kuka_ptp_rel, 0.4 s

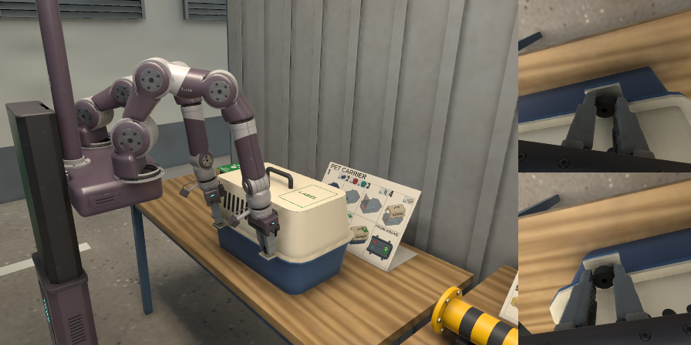R joints 34 24 64 80 -112 -7 80, 366 -363 169, 19 1 -98, 2 100 1, 24. L joints -47 62 -2 112 50 -6 -29, 354 -101 170, 19 -9 -98, 42 91 0, 23. Torso joints 888. Base. Camera -288 -1182 780, 57 75 -33, 80 -61 0

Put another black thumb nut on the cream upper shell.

R: PTP_REL {A1 -0.04, A2 0.75, A3 0.45, A4 -1.12, A5 0.34, A6 0.03, A7 -0.30}
R: GRIP(15.8)
L: PTP_REL {A1 0.04, A2 0.17, A3 -0.20, A4 -0.02, A5 0.31, A6 0.06, A7 -0.34}
L: GRIP(13.6)
